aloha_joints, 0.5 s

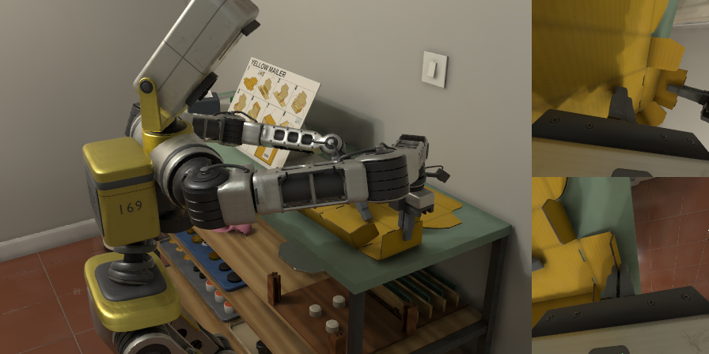R joints 99 30 -109 78 -79 78 -142, 525 -163 55, 0 0 -100, 13 -99 0, 2. L joints 68 28 -77 74 -73 54 -154, 536 10 16, 7 -72 -69, -11 -69 71, 0. Torso joints 349. Base. Camera -252 -1132 751, 37 83 -41, 91 -42 -3
[1.183, 0.490, -1.347, 1.284, -1.279, 0.939, -2.690, 0.00, 1.733, 0.518, -1.904, 1.364, -1.375, 1.357, -2.474, 0.02, 0.349, 0.000, 0.000, 0.000]

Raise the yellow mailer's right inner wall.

[1.175, 0.480, -1.356, 1.273, -1.286, 0.934, -2.692, 0.00, 1.757, 0.499, -1.903, 1.359, -1.378, 1.392, -2.465, 0.00, 0.349, 0.000, 0.000, 0.000]
